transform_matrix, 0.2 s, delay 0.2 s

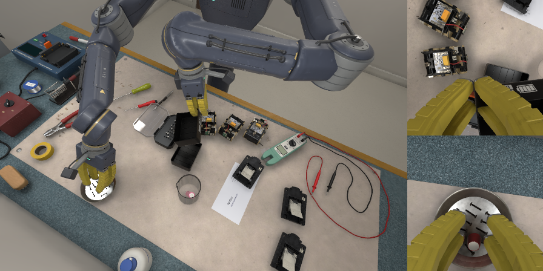R 885 -99 25, 47 0 -88, -1 -100 0, 25. L 575 107 171, -1 23 -97, 92 38 8, 0. Camera 926 233 660, -49 -14 -86, -42 91 8
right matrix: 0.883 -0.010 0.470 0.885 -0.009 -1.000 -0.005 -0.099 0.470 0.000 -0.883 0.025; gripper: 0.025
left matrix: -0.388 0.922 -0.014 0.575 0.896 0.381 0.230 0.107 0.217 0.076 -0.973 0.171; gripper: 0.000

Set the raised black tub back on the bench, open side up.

right matrix: 0.883 -0.010 0.469 0.877 -0.009 -1.000 -0.005 -0.100 0.469 0.000 -0.883 0.047; gripper: 0.024
left matrix: -0.360 0.933 0.013 0.615 0.922 0.354 0.160 0.156 0.145 0.069 -0.987 0.167
